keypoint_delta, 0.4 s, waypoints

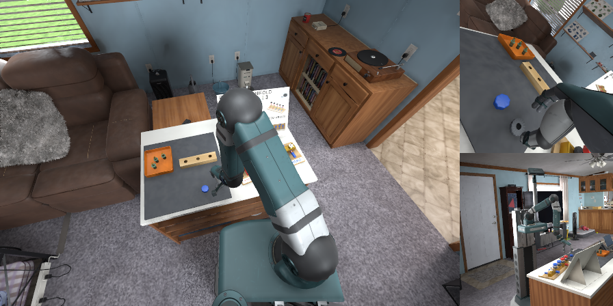R -58 848 405, 0 100 0, -52 0 86, 49, tips 15 14 124, 24 79 125, 6 79 125. Base. Head 0 56. Camera 1746, 0 83 56, 100 0 0

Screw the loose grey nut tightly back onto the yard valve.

R499503500503500496499500504t500500500i500500500m500500500 B500500500 E499500
